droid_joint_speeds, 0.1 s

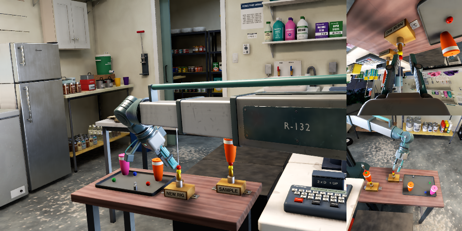R joints 25 87 152 152 -35 -90 96, 676 -434 896, -29 -50 -82, 86 -50 0, 26. Torso joints 636. Camera 169 520 1229, 45 -88 -16, -89 -45 -5

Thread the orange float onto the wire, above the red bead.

[0.06, 0.06, 0.106, 0.107, 0.00, -0.01, -0.08, 0.39, 0.000]
